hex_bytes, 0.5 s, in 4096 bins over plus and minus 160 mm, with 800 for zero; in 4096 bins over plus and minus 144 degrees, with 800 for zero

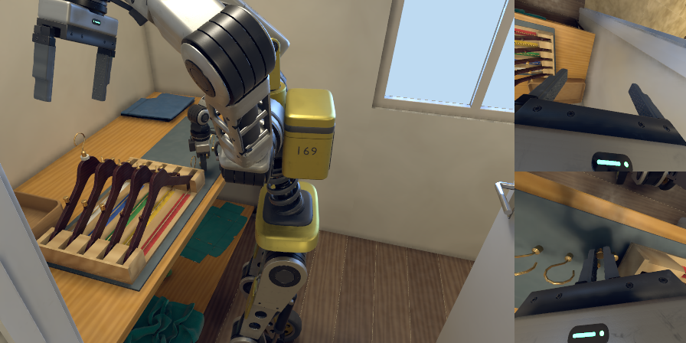R -198 740 1135, 0 100 0, 22 0 -98, 13. L -276 208 524, -22 92 -33, -21 -37 -90, 110. Base. Camera 1166, 0 56 83, 100 0 0

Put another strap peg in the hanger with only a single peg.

68A9E62408048017A2FFF800800800800800800000800800800
